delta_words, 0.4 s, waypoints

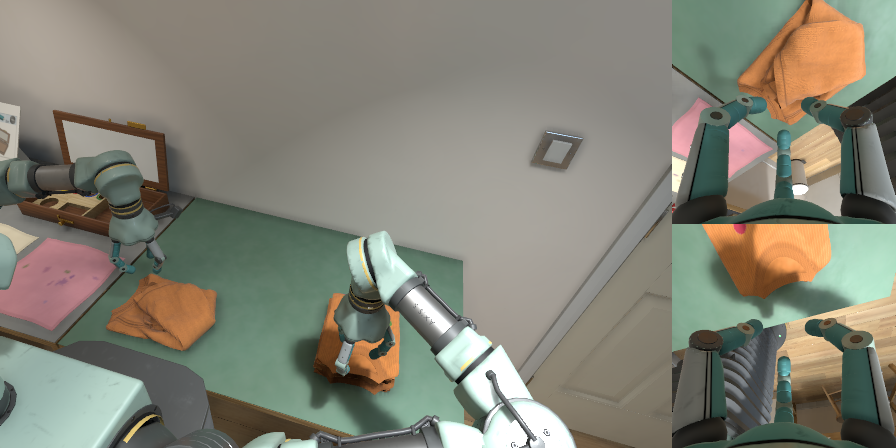R 95 633 403, 0 100 0, 50 0 -87, 55, tips 0 -36 147, 31 18 147, -31 18 147. L -373 670 627, 3 100 -1, 89 -3 -45, 46, tips 0 31 147, 27 -15 147, -27 -16 147. Base. Camera 819, 6 63 77, 100 -10 0

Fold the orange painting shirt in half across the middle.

R right 0 open 1t500500500i500500500m501500500 L right 55 down 93 away 23 tipaway 1 cw 18 tipleft 1 open 1t500500500i500500500m500500500 B500500500
